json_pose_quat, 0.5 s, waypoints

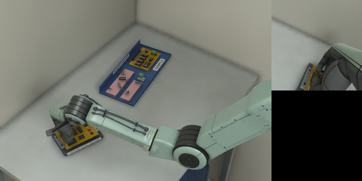R 743 167 33, 1 0 -100, 94 -34 1, 6, tips 22 38 129, 24 73 131, 8 52 89, -13 48 80. Base. Camera -57 782 1193, 45 -56 -69, -78 -63 1
{"arm": {"position": [0.743, 0.167, 0.033], "rotation": [0.003, 0.820, 0.572, 0.004], "gripper": 0.006, "thumb": [0.022, 0.038, 0.129], "index": [0.024, 0.073, 0.131], "middle": [0.008, 0.052, 0.089], "ring": [-0.013, 0.048, 0.080]}, "base": [0.000, 0.000, 0.000]}

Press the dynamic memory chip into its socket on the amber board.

{"arm": {"position": [0.742, 0.165, 0.031], "rotation": [0.004, 0.820, 0.573, 0.005], "gripper": 0.000, "thumb": [0.022, 0.043, 0.129], "index": [0.025, 0.062, 0.131], "ring": [-0.013, 0.049, 0.080]}}
